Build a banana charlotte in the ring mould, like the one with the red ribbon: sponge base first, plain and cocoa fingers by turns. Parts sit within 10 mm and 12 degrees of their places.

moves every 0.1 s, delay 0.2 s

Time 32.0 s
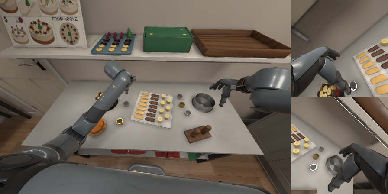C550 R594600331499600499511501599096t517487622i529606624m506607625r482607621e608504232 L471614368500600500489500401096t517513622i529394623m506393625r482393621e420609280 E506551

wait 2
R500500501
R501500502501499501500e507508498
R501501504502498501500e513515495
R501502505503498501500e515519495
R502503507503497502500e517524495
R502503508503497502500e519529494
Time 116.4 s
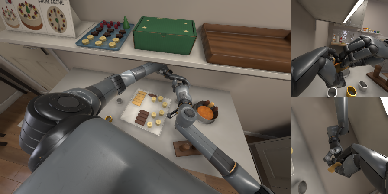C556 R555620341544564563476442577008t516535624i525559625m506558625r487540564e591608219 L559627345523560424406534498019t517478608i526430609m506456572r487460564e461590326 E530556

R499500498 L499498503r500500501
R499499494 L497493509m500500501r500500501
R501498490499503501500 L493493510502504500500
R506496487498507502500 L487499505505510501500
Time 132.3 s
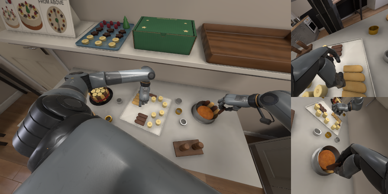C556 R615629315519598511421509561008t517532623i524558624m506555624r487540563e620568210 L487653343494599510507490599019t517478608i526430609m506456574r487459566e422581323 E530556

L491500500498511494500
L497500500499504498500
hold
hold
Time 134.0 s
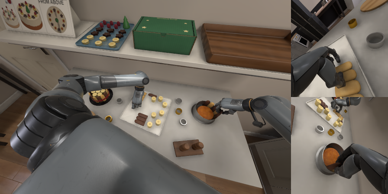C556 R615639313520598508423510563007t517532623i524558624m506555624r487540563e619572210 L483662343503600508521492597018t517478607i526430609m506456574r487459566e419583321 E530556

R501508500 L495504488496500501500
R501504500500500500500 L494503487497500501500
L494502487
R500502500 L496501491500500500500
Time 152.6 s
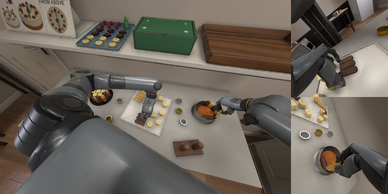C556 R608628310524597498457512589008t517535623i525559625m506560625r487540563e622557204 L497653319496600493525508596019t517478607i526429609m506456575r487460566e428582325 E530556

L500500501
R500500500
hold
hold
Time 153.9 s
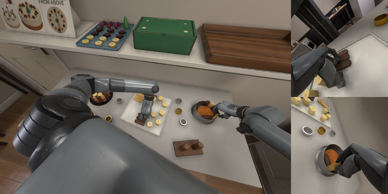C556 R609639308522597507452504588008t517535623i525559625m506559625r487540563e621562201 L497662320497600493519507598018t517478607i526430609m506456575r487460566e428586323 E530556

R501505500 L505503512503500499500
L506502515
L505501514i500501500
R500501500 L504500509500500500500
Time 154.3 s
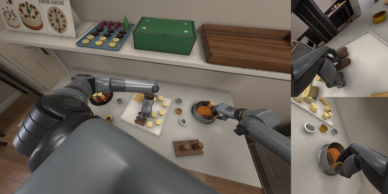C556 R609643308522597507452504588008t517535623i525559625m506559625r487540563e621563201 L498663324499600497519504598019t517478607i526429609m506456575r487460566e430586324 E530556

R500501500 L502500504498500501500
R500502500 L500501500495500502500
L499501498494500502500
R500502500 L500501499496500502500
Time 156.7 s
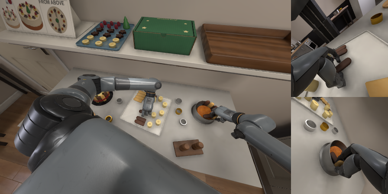C556 R610648308519597512452498588008t517535623i525559625m506559625r487540563e620566200 L499664326495599490519511598019t517478608i526429609m506456575r487460566e434587325 E530556

Rt500501500i500499500 L498500500502494499500
Rt500499500i500501500m500501500 L497500501505488498500e482493498
Rt500499500i500501500m500502500 L495499501507483498500
Rt500498500i500502500m500503500 L495499500507481498500t500499500
Rt500497500i500503500m500503500 L497501500505487499500
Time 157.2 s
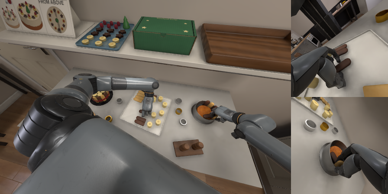C556 R610648308519597512452499588010t517534623i525560625m506560625r487540563e620566200 L498663327498600496503504600019t517479608i526429609m506456575r487460566e427584324 E530556

Rt500494500i501506500m500506500r500500501 L499503500
Rt500494500i501507500m500506500r500500502 L500503499
Rt500495500r500500503
hold
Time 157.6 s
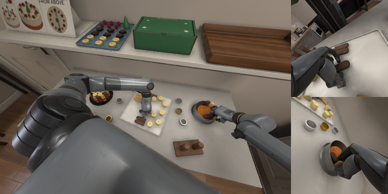C556 R610648308519597512452499588023t517527623i525567625m506567625r487540565e620566200 L497664327500600500491500600018t517478608i526430609m506456575r487460566e423584322 E530556

L500501500500500499500
Rt500499500
hold
Lt500498500i500503500
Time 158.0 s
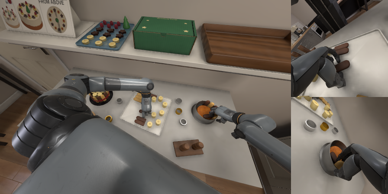C556 R610648308519597512452499588026t517526623i526569625m506568625r487540566e620566200 L497664327500600500491500600018t517478608i526430609m506456575r487460566e423584322 E530556

Lt500496500i500505500
R500497500 Lt500496500
R500489500 Lt500497500i500505500
R499481501501500500500 Lt500501500i500500501
R494478504503500500500 Lt500501500i500501500m500500499r500500499
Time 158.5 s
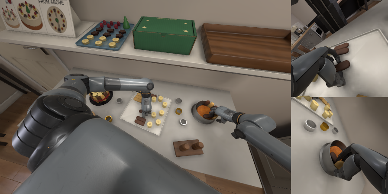C556 R610647308519597512452499588026t517525623i526569625m506568625r487540566e620565200 L497664327500600500491500600013t517475607i526434609m506456575r487460566e423584322 E530556

R489479508506500499500 Lm500500497r500500498
R478478515512501498500 Lt500498499i500502499r500500497
R467475521518502497500 Lm500500497
R460472525521502496500 L499500500
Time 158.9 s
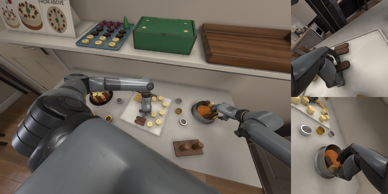C556 R605636312521595522453490588027t517525623i526569625m506568625r487540566e619565197 L497664327500600500491500600013t517475607i526435609m506456572r487459564e423584322 E530556

R460470526522502496500
R460470527523503495500
R460471527523503495500 L500498500
R462472526521503494500 L500489500
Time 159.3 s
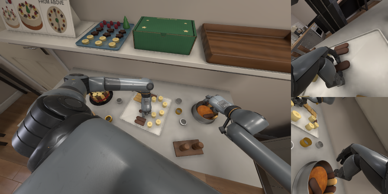C556 R590625323527584547454469583027t517525623i526569625m506568625r487540566e610588195 L497664327500600500491500600012t517474607i526435608m506456571r487460563e423584322 E530556

R466475523518503494500 L500481500
R476483516513502496500 L502479501500499501500
R486491509508500498500 L506479502499497502500
L520481505495491505500
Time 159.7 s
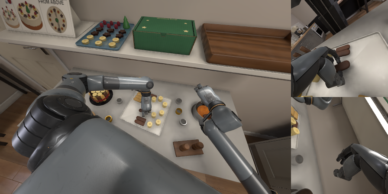C556 R576612334536565567454450574027t517525623i526569625m506568625r487540566e592608200 L497659327500600500491500600012t517474607i526435608m506456571r487460563e422581323 E530556

R500500501501500500500 L535483509491483508500
L548482513488477511500
L553480515486473511500
L556479515484472510500
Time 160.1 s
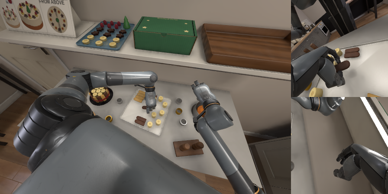C556 R574611336537562570454447571027t517525623i526569625m506568625r487540566e590610201 L508650329492599490472507596012t517474607i526435608m506456571r487460563e433583327 E530556

L555479515482472508500
L554479515482471506500
L554479516481470504500e534499502
L553480516481471501500
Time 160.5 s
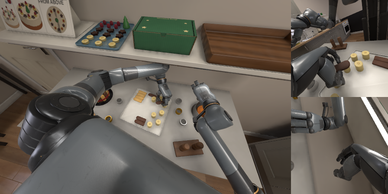C556 R574611335537562570454447571027t517525623i526569625m506568625r487540566e590610201 L532641334488591461434522572012t517474607i526435608m506456571r487460563e452585330 E530556

L553480515481471499500
L552480514481471498500
L551480514482470496500
L549482514483471494500
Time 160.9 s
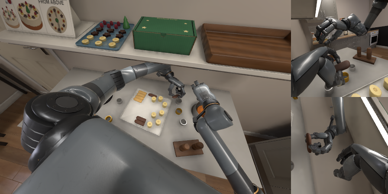C556 R574611335537562570454447571027t517525623i526569625m506568625r487540566e590610201 L559630340512573432410536523012t517474607i526435608m506456571r487460563e465586328 E530556

L544484512485474493500
L530489508490482494500e502507495
L516494505495489496500
L506498503
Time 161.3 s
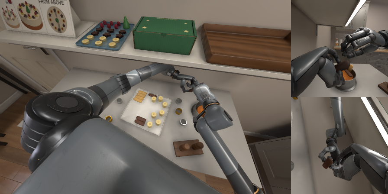C556 R574611335537562570454447571027t517525623i526569625m506568625r487540566e590610201 L578622344542555427412544482012t517474607i526435608m506456571r487460563e468589326 E530556

hold
hold
hold
R499501503501502501500t500501500i500498500m500499500
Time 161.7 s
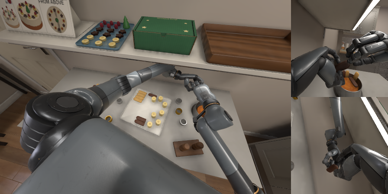C556 R574611335537562570454447571027t517525623i526569625m506568625r487540566e590610201 L580621345546553429414545478012t517474607i526435608m506456571r487460563e468590325 E530556

R499503506502503502500t500503500m500498500r500500499
R501506509502502502500t500501500i500498500m500498500r500500501
R504508510501501501500t500501500
R505507508t500502500i500498500m500499500r500500499
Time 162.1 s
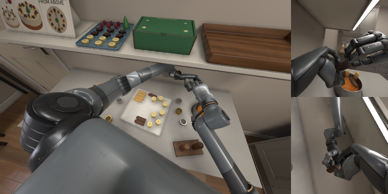C556 R574613338537561570457444571023t517527623i525567625m506566625r487540566e586613203 L580621345546553429414545478012t517474607i526435608m506456571r487460563e468590325 E530556

R503506506t500499500i500499500r500500499
R501503503t500502500i500498500m500498500r500500499
Rt500501500i500499500r500500501
Rt500502500i500498500
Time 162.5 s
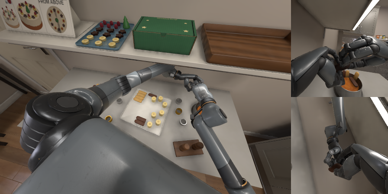C556 R575615341537561570458444571020t517528623i525565625m506565625r487540566e584614205 L580621345546553429414545478012t517474607i526435608m506456571r487460563e468590325 E530556

Rt500502500m500499500r500500499
Rt500500501i500501500m500501500r500500501
Ri500501500m500501500r500500501
Rt500502500i500497500m500497500r500500501
Rt500507500i500495500m500495500
Ri499495500m500495500
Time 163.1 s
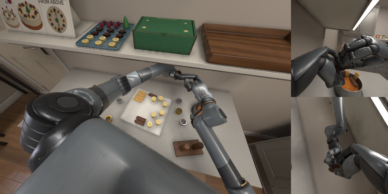C556 R575615341537561570458444571016t517530624i525563625m506563625r487540567e584614205 L580621345546553429414545478012t517474607i526435608m506456571r487460563e468590325 E530556

Rt500506500i499494500m500495500
Rt500501500i499494500m500495500
Rt500504499i500498500m500499500
Ri500499499m500500499r500500498
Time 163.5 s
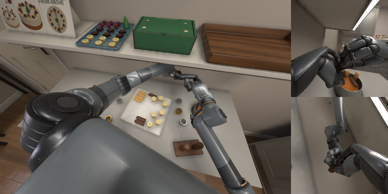C556 R575615341537561570457444571008t516533625i524558626m506558625r487540567e584614204 L580621345546553429414545478012t517474607i526435609m506456571r487460563e468590325 E530556

Rt501506498r500500497
hold
Rr500500498
hold
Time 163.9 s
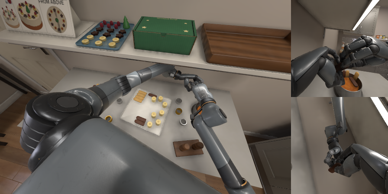C556 R575615341537561570458444571008t517535624i525559625m506560625r487540564e584614204 L580621345546553429414545478012t517474607i526435609m506456571r487460563e468590325 E530556

Lt501500500m500500499r500500499
Lt501500500i500501500m500500499
Lt500501500i500499500m500500501r500500501
Li500498500m500500501r500500501
Lt499502500i500498500
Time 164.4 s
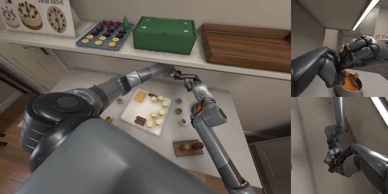C556 R575615341537561570458444571008t517535624i525559625m506560625r487540563e584614204 L580621345546553429414545478013t517475607i526435609m506456570r487460563e468590325 E530556

Lt500503500i500497500
Li500497500
Lt500501500i500497500m500500502r500500502
Lm500500503
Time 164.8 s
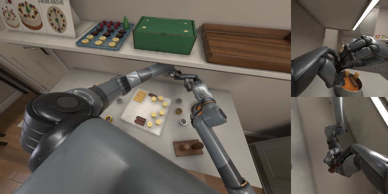C556 R575615341537561570457444571008t517535624i525559625m506560625r487540563e584614205 L580621345546553429414545478017t517478607i526431609m506456571r487460563e468590325 E530556

Lm500500503r500500502
R500500499 L500499501
R500499495 L497496506m500500501r500500501
R501499490499501500500 L492493509501501500500
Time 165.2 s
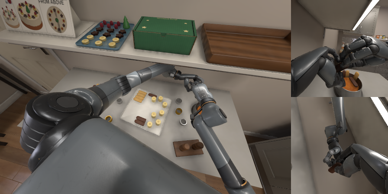C556 R575615341537561570458444571008t517535624i525559625m506560625r487540563e584614204 L580621345546553429414545478018t517478607i526430609m506456574r487460566e468590325 E530556

R506501484495502503500 L481496505503506502500r500500501
R513503479489504506500 L469501497506513504500
R524508474481507511500 L454509487511521506500
R533513471474510516500 L442515480515528507500
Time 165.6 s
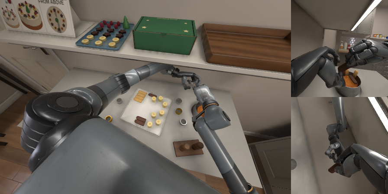C556 R579616332536571560464451579008t517535624i525559625m506560625r487540563e589610200 L569621346534560427410543493018t517478607i526430609m506456574r487460567e465587327 E530556

R537515469472512519500 L437519479517532506500e479490507
R537516469472512521500 L438519482518533504500e480489507
R536516469473511522500 L439519485519534502500
R533515472476510520500 L440520488519534500500
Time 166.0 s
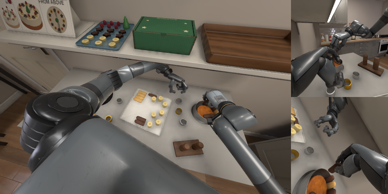C556 R594624317517596521489481598008t517535624i525559625m506560625r487540563e605595197 L541629339498579439416531544018t517478607i526430609m506456574r487460567e455584330 E530556

R524511480483507515500e513478499 L442520492519534498500
R512506488490504509500 L444520496519534495500
R504502495 L446520501517534493500
L447520505516533491500
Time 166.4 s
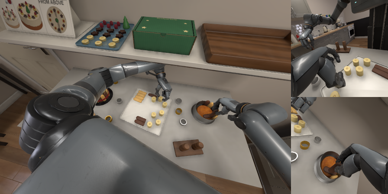C556 R602629309500600499500501600008t517535624i525559625m506560625r487540563e611586196 L519638337480592467445518581018t517478607i526430609m506456574r487460567e444582330 E530556

R500500500500500500500 L449520509515533489500
R500500500 L451521513514533488500e467490494
L455520517512532487500e469489493
L461518519510529487500e473490492
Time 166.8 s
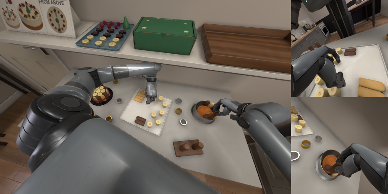C556 R602629309499600498500502600008t517535624i525559625m506560625r487540563e611586196 L497647343488599498492501600018t517478607i526430609m506456574r487460567e430579328 E530556

L474513515506520490500
L485507509503512494500
L494503504
hold
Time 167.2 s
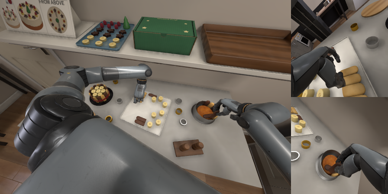C556 R602629309499600498500502600008t517535624i525559625m506560625r487540563e612586196 L486653350504599509523490597018t517478607i526430609m506456574r487460567e422576325 E530556

hold
hold
hold
R500504500 L500504500
R500509500501500501500 L501509500
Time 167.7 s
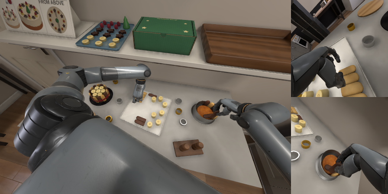C556 R602629309499600498500502600008t517535624i525559625m506560625r487540563e611586196 L485653350505599509524490597018t517478607i526430609m506456574r487460567e421576325 E530556

R500516499502500501500 L501517499
R501521498502500501500 L500522500
R501520497 L500518500
R501517496500500500500 L500510500
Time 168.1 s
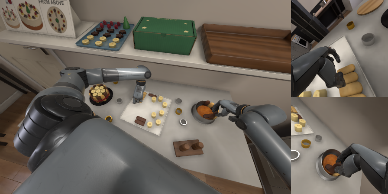C556 R602635308498600500500500600008t517535624i525559625m506560625r487540563e609588194 L485660350504599509524490597018t517478607i526430609m506456574r487460567e423579325 E530556

R501515497 L499504497499500501500
R501513498 L497502494497500501500t500501501
R500508499 L495502490496500501500
R500503500 L494502487497500502500
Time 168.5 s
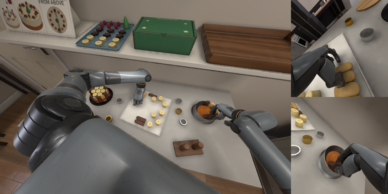C556 R603642307497600500500500600008t517535624i525559625m506560625r487540563e608590194 L485662349504600508524491597018t517477607i526430609m506456574r487460567e424581325 E530556

R500501500 L493501485497500501500t501500501
R500501500 L494500486
R500501500 L496500491
R500501500 L497501495501499500500t500500499
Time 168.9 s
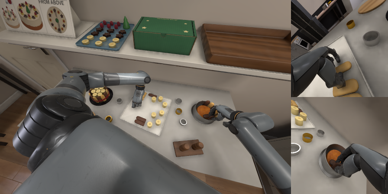C556 R603643307497600500500500600008t517535624i525559625m506560625r487540563e608591193 L482663343502600504524496597019t517478608i526430609m506456574r487460567e421580323 E530556

R500501500 L500501499505500498500
R500502500 L501501502507500497500
L501501502505500498500
hold
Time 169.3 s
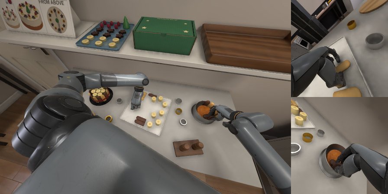C556 R603644307497600500500500600008t517535624i525559625m506560625r487540563e607591193 L482663342504600508524491597018t518478607i526430609m506456574r487460567e418579322 E530556

R500501500 L500500500
hold
R500502500
Li500499501
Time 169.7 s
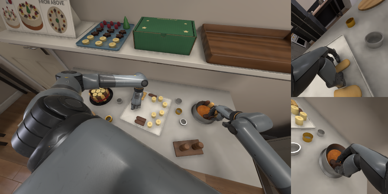C556 R603644307497600500500500600008t517535624i525559625m506560625r487540563e607591193 L482664342505599511524488596018t518478607i526430609m506456574r487460567e418579321 E530556

R500501499
R501501499
R501503499501500500500
R501506499503500500500
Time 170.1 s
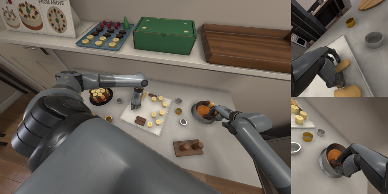C556 R603645307497600500500500600008t517535624i525559625m506560625r487540563e607591193 L482663342505599511524488596018t518478607i526430609m506456574r487460567e418579322 E530556

R501506499504500500500
R501505499504500500500
R500503499
hold
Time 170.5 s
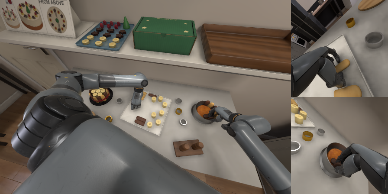C556 R603647307497600504500496600008t517535624i525559625m506560625r487540563e606592191 L482663342505599511524488596019t518478607i526430609m506456574r487460567e418579322 E530556

hold
Rt500502499 L498502501494490502500t500498500i500502500
Rt500501500i500499500 L497503502488481504500t500495500i500505500
Rt500499500i500501500m500501500 L498503502491486503500
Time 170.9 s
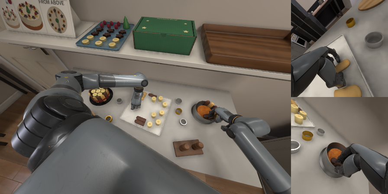C556 R603647307497600506500494600008t517535624i525559625m506560625r487540563e606592191 L481664342503600508518492598018t518478607i526430609m506456574r487460567e418580322 E530556

R500500501t500499500i500502500m500502500 Li500505500
Rt500498500i500502500m500503500 Lt500501500i500502500
R500498500t500498500i500503500m500503500 Lm500500499r500500499
R500490500t500495500i501506500m500505500r500500501 Lm500500498r500500497
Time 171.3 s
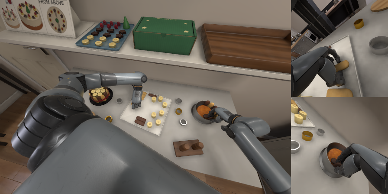C556 R603647307497600506500494600012t517533624i525561625m506561625r487540563e606592191 L481664342500600500506500600012t517475607i526435609m506456574r487460567e420581322 E530556

R499481501t500493500i501507500m500507500r500500502 Lt500498500i500502500m500500497
R494477505503498497500m500505500r500500503 Lm500500497r500500497
R486477511506495494500 L500500500
R475475521512492489500 L500498500
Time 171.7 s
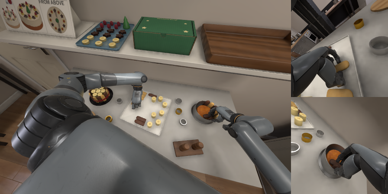C556 R602641308499600507499493600025t516527624i525568625m506568625r487540565e607591191 L481664342500600500506500600012t517475607i526435609m506456571r487460564e420581322 E530556

R465472530518489485500 L500494501
R458470534521487484500 L500485501
R457469534523486485500 L501477500500499500500
R460471533523487486500 L507478500499496502500
